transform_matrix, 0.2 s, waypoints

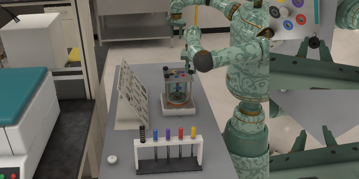R 389 -368 342, 0 0 -100, 87 -49 0, 44. L 354 2 274, 0 0 -100, -96 29 0, 28. Base. Camera 616 1402 982, 3 -87 -50, -100 0 -6
right matrix: 0.491 0.871 0.001 0.389 0.871 -0.491 -0.003 -0.368 -0.002 0.002 -1.000 0.342; gripper: 0.044
left matrix: -0.287 -0.958 -0.001 0.354 -0.958 0.287 0.000 0.002 0.000 0.001 -1.000 0.274; gripper: 0.028
base: 0.000 0.000 0.000

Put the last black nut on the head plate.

left matrix: -0.279 -0.960 -0.002 0.351 -0.960 0.279 0.000 -0.002 0.000 0.002 -1.000 0.268; gripper: 0.000
base: 0.000 0.000 0.001
